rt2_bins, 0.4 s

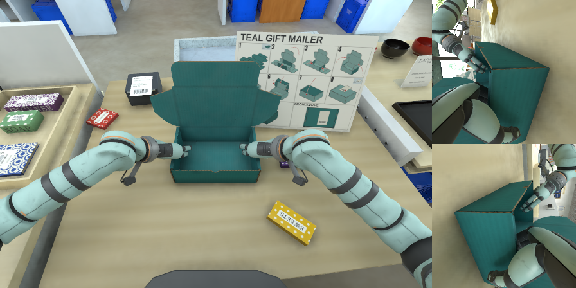R 502 -116 48, 62 -6 -78, 8 100 -1, 25, tips 12 21 105, 18 58 105, 3 58 105. L 500 118 47, 63 2 -77, -2 100 0, 25, tips 12 -21 105, 17 -58 105, 4 -58 105. Base. Head 0 45. Camera 146 0 547, 60 0 -80, 0 -100 0

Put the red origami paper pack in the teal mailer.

0 122 107 178 130 146 133 159 128 127 128 128 129 128 128 129 128 125 144 175 127 133 141 39 128 146 128 128 110 128 128 110 128 128 128 128 128 128
